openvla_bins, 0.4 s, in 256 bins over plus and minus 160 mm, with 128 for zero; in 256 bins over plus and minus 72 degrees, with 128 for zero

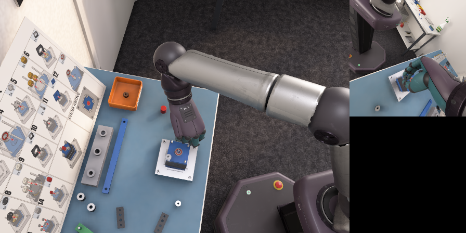R 41 47 860, -6 41 91, 44 83 -35, 8, tips 15 34 124, 24 58 125, 7 56 125, -10 42 59, -22 41 53. Base. Camera 925, 6 -42 -91

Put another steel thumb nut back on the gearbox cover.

127 137 130 129 119 109 0 128 128 128 128 128 128 128 128 128 128 128 128 128 128 128 128 128 128
